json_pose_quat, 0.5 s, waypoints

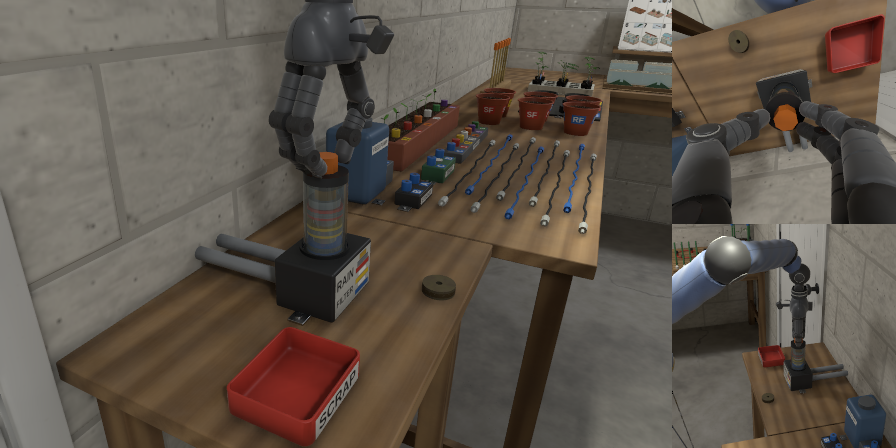R 698 50 210, 0 0 -100, 1 100 0, 37, tips 0 -30 176, 15 29 178, -15 29 178. Camera 272 492 398, 61 -67 -42, -73 -68 2
{"arm": {"position": [0.698, 0.050, 0.210], "rotation": [0.002, 0.004, 1.000, 0.001], "gripper": 0.037, "thumb": [0.000, -0.030, 0.176], "index": [0.015, 0.029, 0.178], "middle": [-0.015, 0.029, 0.178]}}

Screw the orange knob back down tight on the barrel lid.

{"arm": {"position": [0.700, 0.052, 0.210], "rotation": [0.003, -0.435, 0.900, 0.001], "gripper": 0.038, "index": [0.015, 0.030, 0.178], "middle": [-0.015, 0.028, 0.178]}}
